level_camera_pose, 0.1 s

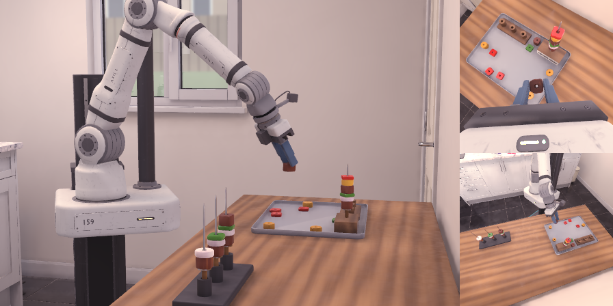R 158 235 1742, 45 87 22, 43 1 -90, 29. Base. Camera 432, 0 12 99, 100 0 0
R539559686545587522543501410029 B500500500

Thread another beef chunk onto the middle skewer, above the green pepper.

R533555673546587518535501407028
